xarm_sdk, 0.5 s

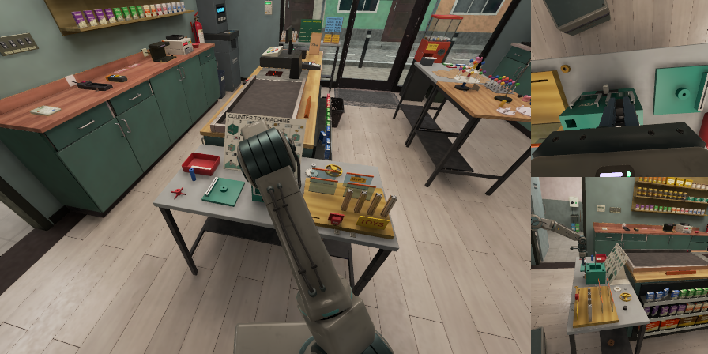R 661 157 123, 1 -1 -100, 25 97 0, 13. Base. Head -1 41. Camera 8 148 734, 75 -2 -66, -3 -100 0
arm.set_servo_cartesian([660.9, 156.9, 123.2, -179.8, 0.5, 165.7])
arm.set_gripper_position(101)
base.move(0.0, 0.0, 0.0)
head.move(-1.5, 41.5)

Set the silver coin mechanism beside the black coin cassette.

arm.set_servo_cartesian([661.3, 157.0, 115.7, -179.8, 0.6, 165.7])
arm.set_gripper_position(0)
head.move(-1.6, 41.5)
